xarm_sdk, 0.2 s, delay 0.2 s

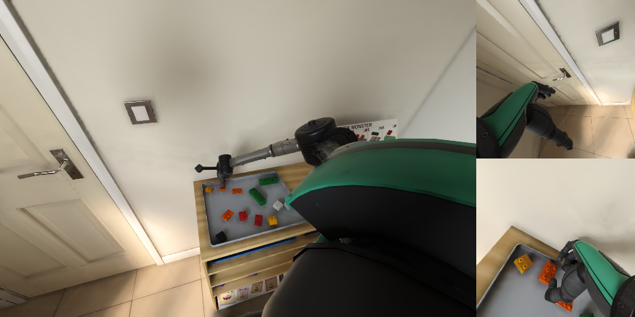R 531 -425 46, 0 1 -100, 79 -62 -1, 25, tips 16 20 106, 16 74 108, 6 44 74, -10 40 66, -22 39 59. L 495 72 520, 1 1 -100, -100 0 -1, 96, tips 15 12 123, 21 -106 124, 4 -106 125, -13 -107 122, -28 -104 102. Base. Head -45 37. Camera 73 -61 643, 55 -57 -61, -71 -70 2
right.set_servo_cartesian([531.3, -425.2, 46.1, -179.7, -0.5, 52.0])
right.set_gripper_position(217)
right.move_thumb(16.4, 19.6, 106.3)
right.move_index(16.3, 74.3, 108.0)
right.move_middle(6.1, 43.8, 74.2)
right.move_ring(-10.0, 40.1, 65.8)
right.move_little(-21.7, 38.8, 59.4)
left.set_servo_cartesian([495.4, 72.3, 520.5, -179.6, 0.6, -90.0])
left.set_gripper_position(850)
left.move_thumb(15.1, 12.0, 123.1)
left.move_index(21.1, -105.7, 124.2)
left.move_middle(4.0, -106.2, 125.3)
left.move_ring(-12.5, -106.9, 121.5)
left.move_little(-28.1, -104.4, 102.2)
base.move(0.0, 0.0, 0.0)
head.move(-45.2, 36.8)

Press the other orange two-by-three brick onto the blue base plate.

right.set_servo_cartesian([531.5, -426.0, 39.8, -180.0, -0.6, 52.0])
right.move_thumb(16.4, 19.5, 106.3)
right.move_index(15.9, 74.4, 108.0)
right.move_middle(6.1, 43.4, 73.6)
right.move_ring(-10.0, 40.1, 65.9)
right.move_little(-21.4, 38.8, 59.5)
left.set_servo_cartesian([494.2, 71.6, 521.0, -179.5, 0.6, -90.0])
base.move(-0.1, -0.1, 0.0)
